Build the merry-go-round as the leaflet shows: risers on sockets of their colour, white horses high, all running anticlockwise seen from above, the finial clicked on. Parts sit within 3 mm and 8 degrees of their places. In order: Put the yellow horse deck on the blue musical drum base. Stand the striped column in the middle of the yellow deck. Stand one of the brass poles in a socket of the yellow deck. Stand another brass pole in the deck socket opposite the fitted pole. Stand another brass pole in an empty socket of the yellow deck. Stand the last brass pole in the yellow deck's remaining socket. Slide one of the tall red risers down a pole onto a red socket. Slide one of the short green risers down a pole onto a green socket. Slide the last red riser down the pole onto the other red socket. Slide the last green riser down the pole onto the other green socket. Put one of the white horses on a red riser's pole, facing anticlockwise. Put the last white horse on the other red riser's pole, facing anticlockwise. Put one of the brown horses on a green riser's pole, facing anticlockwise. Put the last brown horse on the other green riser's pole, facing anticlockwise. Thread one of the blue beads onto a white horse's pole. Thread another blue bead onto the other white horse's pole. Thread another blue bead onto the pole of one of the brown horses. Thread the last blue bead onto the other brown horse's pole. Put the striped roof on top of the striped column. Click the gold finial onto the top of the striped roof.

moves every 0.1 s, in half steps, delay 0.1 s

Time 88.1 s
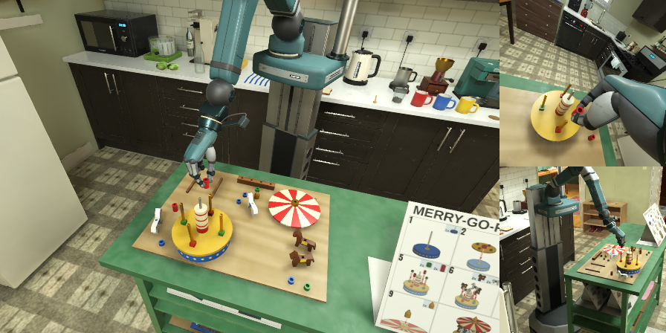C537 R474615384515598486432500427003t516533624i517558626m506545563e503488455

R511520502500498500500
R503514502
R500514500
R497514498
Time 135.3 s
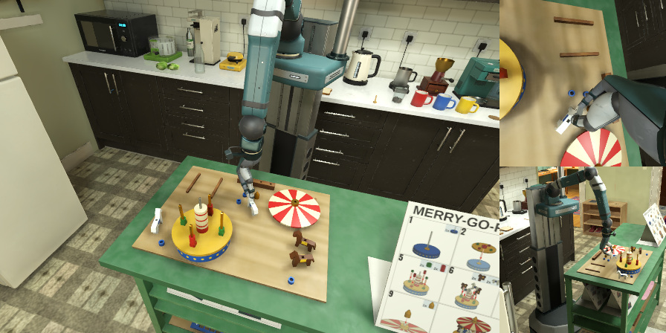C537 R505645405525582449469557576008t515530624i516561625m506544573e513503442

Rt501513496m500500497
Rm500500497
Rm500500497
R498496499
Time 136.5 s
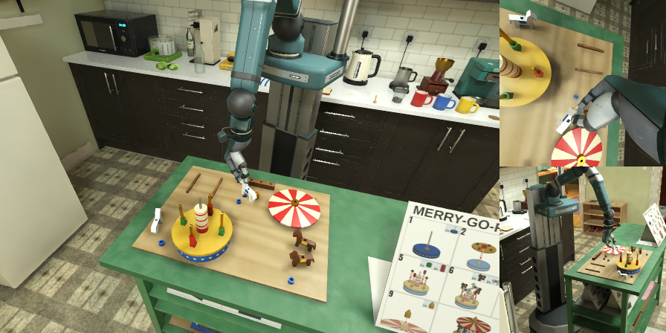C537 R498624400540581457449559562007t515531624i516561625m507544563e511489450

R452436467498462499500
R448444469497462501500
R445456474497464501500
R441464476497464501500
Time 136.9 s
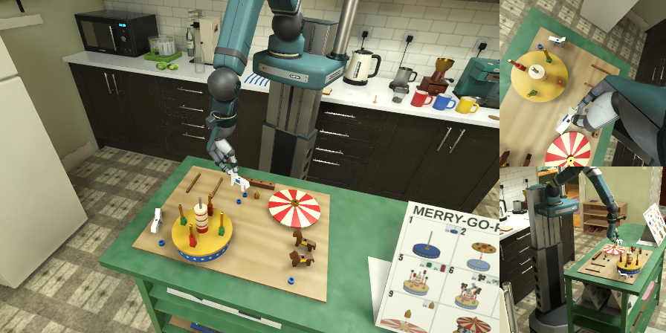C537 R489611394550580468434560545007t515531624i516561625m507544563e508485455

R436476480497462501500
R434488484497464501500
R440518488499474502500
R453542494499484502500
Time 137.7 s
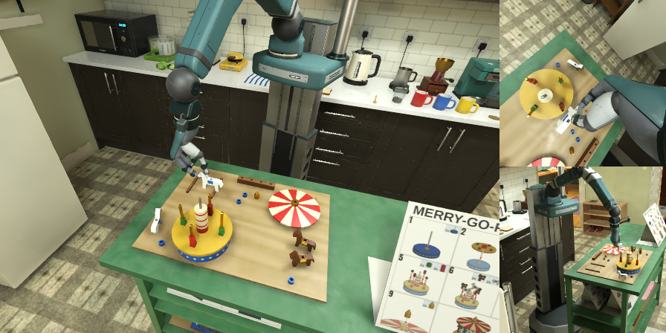C537 R470611389558580484422560520007t515531624i516561625m507544563e497494453

hold
hold
R495516489504500498500
R490530479508500496500
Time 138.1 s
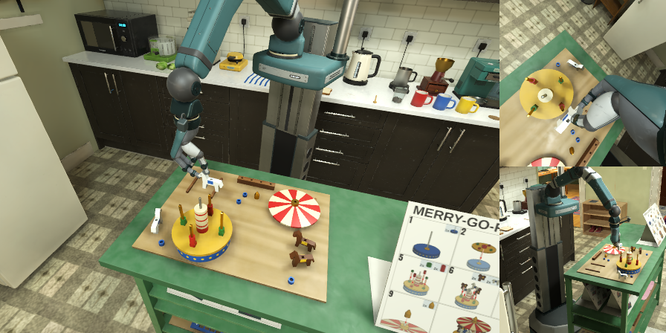C537 R470611389558580484422560519007t516531624i516561625m507545562e497494453

R490532479508500496500
R493520485505500496500
R498512496
R500512500
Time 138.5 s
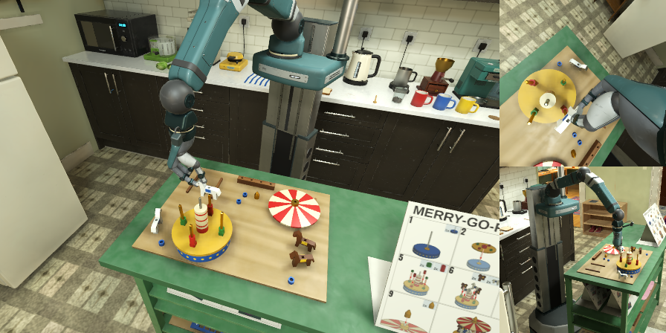C537 R469616385560579488424561522007t516531624i516561625m507545562e496503450

R500512500
R500512500
R502512501
R502510501
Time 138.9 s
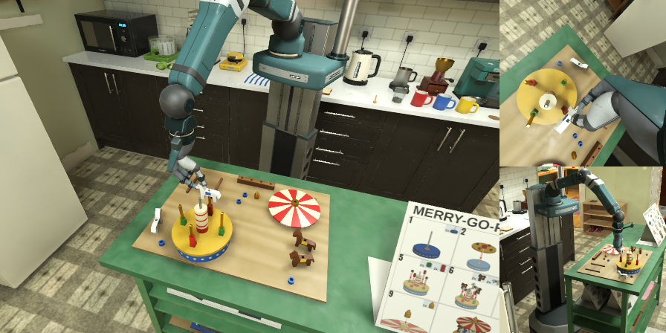C537 R469619385560579488424561522007t516531624i516561625m507545562e495505449

R500508500
hold
hold
hold
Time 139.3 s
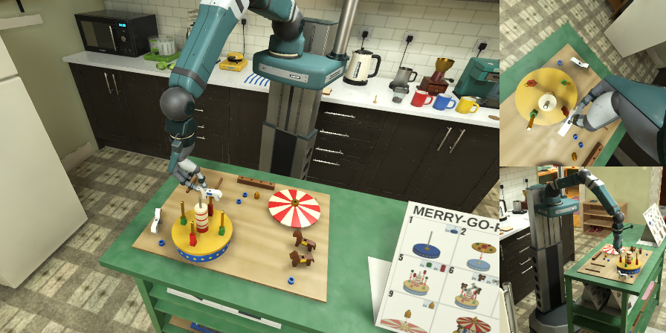C537 R469620386560579488424561522007t516531624i516561625m507545562e495506449

R502510501
R501522503
R499534502
R500536500
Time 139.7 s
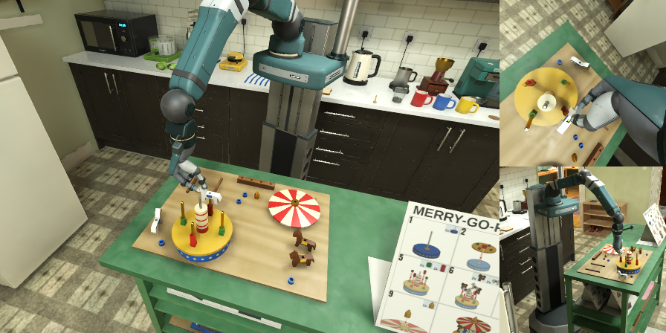C537 R469622386560579488424561522007t516531624i516561625m507545562e495507448

R500532500
R500524500
R500514500
R500506500
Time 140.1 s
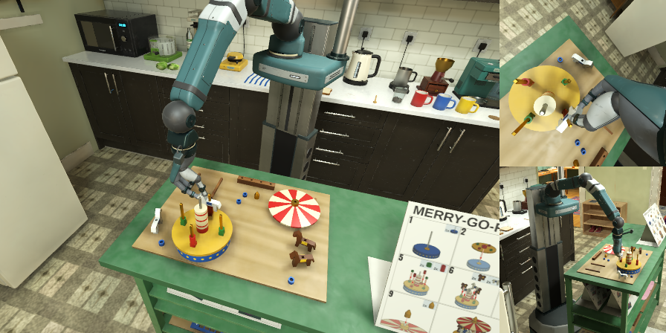C537 R469629386560579488424561522006t516532624i516560625m507545562e494512447

hold
hold
hold
hold
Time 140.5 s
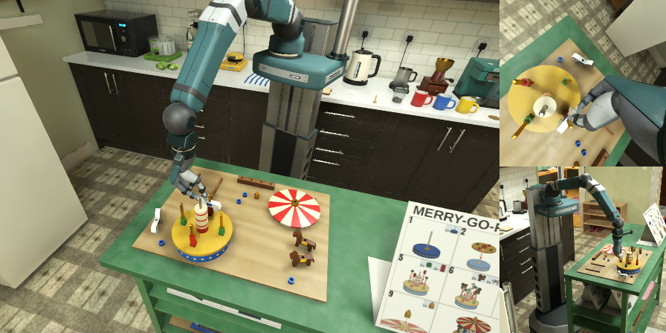C537 R469629386560579488424561522006t516532624i516560625m507545562e494512447

hold
hold
hold
hold
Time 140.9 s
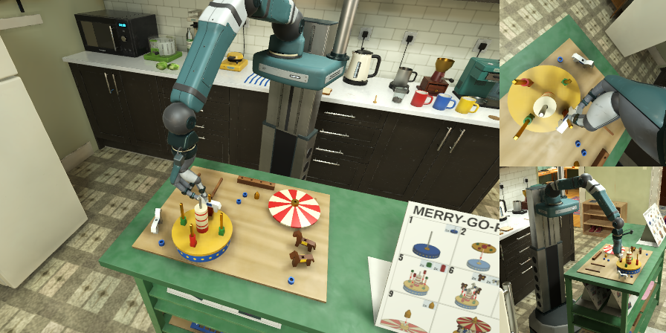C537 R469629386560579488424561522006t516532624i516560625m507545562e494512447

hold
hold
hold
hold
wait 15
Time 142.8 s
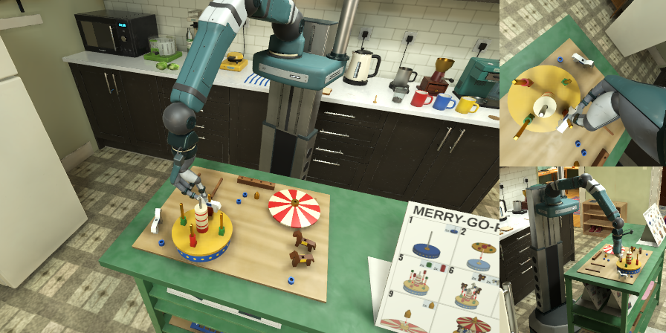C537 R469629386560579488424561522004t516533624i516559625m507545562e494512447

Rt501508498i500492498
Rt500503499i500497499
Rt500499500i500501500
Rt500497500i500503500
hold
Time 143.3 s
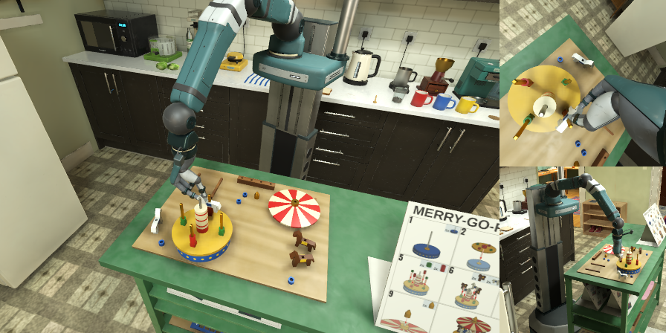C537 R469630386560579488424561522006t516532624i516560625m507545562e494512447

Rt500498500
R497496501
R482476505500502500500
R464458510500510500500i500501500m500500502
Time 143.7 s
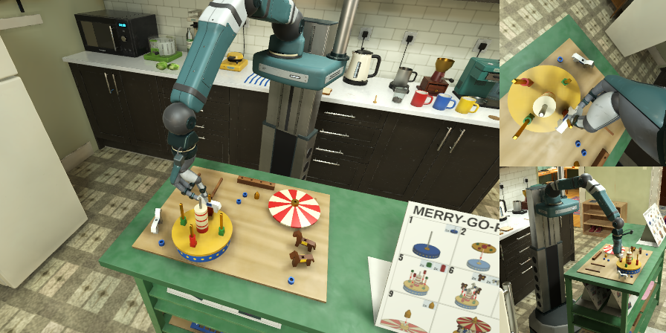C537 R469629386560579488424561522010t516529624i516563625m507545562e494512447

R449454518502534501500i500502500m500499507
R440464524504558501500m500499505
R436484526504574501500t499499500m500499507
R434502525506580502500i499501500m499500505
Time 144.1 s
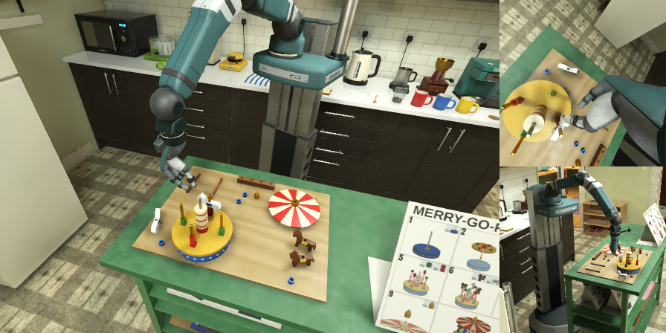C537 R459621389556579476431561539010t516529624i516564625m507544567e490507451

R433524524506582502500m499500505
R430536520506580502500m500500503
R439546514505580503500m500500502
R453548504505580503500
